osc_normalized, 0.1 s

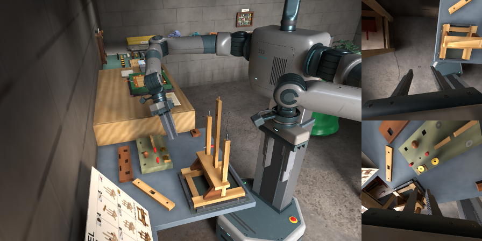R 569 -149 149, -5 46 -89, -88 -44 -18, 26. L 515 332 260, -4 1 -100, -16 -99 -1, 60. Base. Camera 1054 623 759, -49 -71 -50, -81 58 -3

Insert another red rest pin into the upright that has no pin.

[0.077, -0.033, -0.048, 0.081, 0.063, -0.049, 0.59, 0.000, 0.000, 0.000, 0.000, 0.000, 0.000, 0.07, 0.000, 0.000, 0.000]
